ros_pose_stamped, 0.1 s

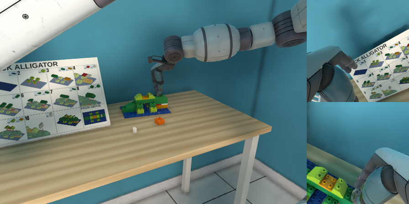R 743 -136 836, 4 -3 -100, 97 -25 5, 1, tips 21 43 153, 24 74 155, 9 55 79. L 636 451 1132, 0 0 -100, -100 0 0, 119, tips 21 14 152, 30 -130 154, 6 -130 154. Base. Camera -151 461 1199, 78 -50 -37, -53 -85 1
right_pose: {position: {x: 0.7426, y: -0.1359, z: 0.8364}, orientation: {x: 0.791, y: 0.611, z: 0.008, w: 0.025}}
right_gripper: {position: 0.0007}
right_thumb: {thumb_x: 0.0210, thumb_y: 0.0435, thumb_z: 0.1528}
right_index: {index_x: 0.0240, index_y: 0.0739, index_z: 0.1546}
right_middle: {middle_x: 0.0089, middle_y: 0.0553, middle_z: 0.0787}
left_pose: {position: {x: 0.6363, y: 0.4506, z: 1.1318}, orientation: {x: 0.707, y: -0.707, z: 0.000, w: 0.000}}
left_gripper: {position: 0.1190}
left_thumb: {thumb_x: 0.0214, thumb_y: 0.0135, thumb_z: 0.1519}
left_index: {index_x: 0.0299, index_y: -0.1296, index_z: 0.1536}
left_middle: {middle_x: 0.0058, middle_y: -0.1301, middle_z: 0.1545}
base: {forward: 0.0000, left: 0.0000, turn_left: 0.000}

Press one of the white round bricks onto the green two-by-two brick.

right_pose: {position: {x: 0.7425, y: -0.1359, z: 0.8360}, orientation: {x: 0.791, y: 0.611, z: 0.008, w: 0.024}}
right_gripper: {position: 0.0011}
right_thumb: {thumb_x: 0.0211, thumb_y: 0.0433, thumb_z: 0.1525}
right_index: {index_x: 0.0240, index_y: 0.0739, index_z: 0.1539}
right_middle: {middle_x: 0.0089, middle_y: 0.0553, middle_z: 0.0786}
left_pose: {position: {x: 0.6367, y: 0.4507, z: 1.1328}, orientation: {x: 0.707, y: -0.707, z: 0.001, w: 0.000}}
base: {forward: 0.0000, left: -0.0001, turn_left: 0.000}
